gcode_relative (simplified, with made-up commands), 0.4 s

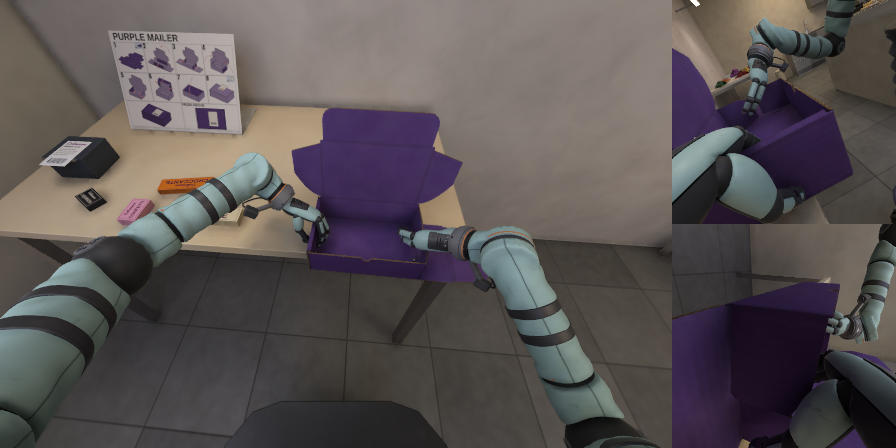R 513 -192 844, 75 -6 -66, 8 100 1, 50, tips 13 8 104, 17 70 106, 3 70 105. L 505 52 823, -38 -14 -92, 1 99 -16, 5, tips 15 -32 103, 18 -49 105, 3 -50 105. Base. Head 0 42. Camera 159 0 1327, 62 0 -78, 0 -100 0

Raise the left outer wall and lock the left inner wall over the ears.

T1 G91 G1 X-16.5 Y-14.9 Z28.5 A13.6 B8.0 C4.0 S50.6
T2 G91 G1 X-0.1 Y-0.3 Z0.1 A0.0 B0.0 C0.0 S0.0
